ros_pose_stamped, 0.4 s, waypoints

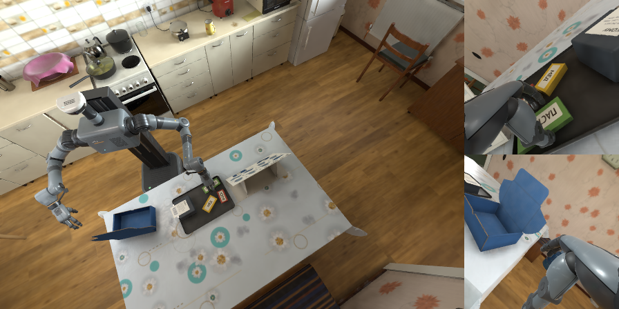R 515 -300 167, 21 10 -97, 88 41 23, 96, tips 17 -13 122, 29 106 123, 6 107 124, -13 40 67. L 460 536 32, 5 3 -100, -92 -39 -6, 56, tips 17 -11 124, 27 -84 125, 6 -84 124, -13 -40 66. Base. Camera 936 695 1403, -45 4 -89, 22 97 -7
right_pose: {position: {x: 0.5153, y: -0.2999, z: 0.1672}, orientation: {x: 0.533, y: 0.838, z: 0.098, w: 0.062}}
right_gripper: {position: 0.0960}
right_thumb: {thumb_x: 0.0170, thumb_y: -0.0131, thumb_z: 0.1216}
right_index: {index_x: 0.0290, index_y: 0.1057, index_z: 0.1234}
right_middle: {middle_x: 0.0056, middle_y: 0.1070, middle_z: 0.1242}
right_ring: {ring_x: -0.0131, ring_y: 0.0400, ring_z: 0.0669}
left_pose: {position: {x: 0.4599, y: 0.5355, z: 0.0324}, orientation: {x: -0.833, y: 0.553, z: -0.014, w: 0.026}}
left_gripper: {position: 0.0564}
left_thumb: {thumb_x: 0.0168, thumb_y: -0.0113, thumb_z: 0.1240}
left_index: {index_x: 0.0269, index_y: -0.0841, index_z: 0.1248}
left_middle: {middle_x: 0.0056, middle_y: -0.0844, middle_z: 0.1240}
left_ring: {ring_x: -0.0131, ring_y: -0.0399, ring_z: 0.0660}
base: {forward: 0.0000, left: 0.0000, turn_left: 0.000}

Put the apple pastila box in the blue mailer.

right_pose: {position: {x: 0.5154, y: -0.3000, z: 0.1671}, orientation: {x: 0.533, y: 0.838, z: 0.098, w: 0.062}}
right_thumb: {thumb_x: 0.0171, thumb_y: -0.0132, thumb_z: 0.1216}
right_index: {index_x: 0.0289, index_y: 0.1059, index_z: 0.1234}
right_middle: {middle_x: 0.0056, middle_y: 0.1064, middle_z: 0.1244}
right_ring: {ring_x: -0.0129, ring_y: 0.0399, ring_z: 0.0665}
left_pose: {position: {x: 0.4598, y: 0.5359, z: 0.0209}, orientation: {x: -0.833, y: 0.553, z: -0.014, w: 0.027}}
left_gripper: {position: 0.0512}
left_thumb: {thumb_x: 0.0168, thumb_y: -0.0115, thumb_z: 0.1239}
left_index: {index_x: 0.0269, index_y: -0.0782, index_z: 0.1248}
left_middle: {middle_x: 0.0056, middle_y: -0.0786, middle_z: 0.1247}
left_ring: {ring_x: -0.0131, ring_y: -0.0399, ring_z: 0.0670}
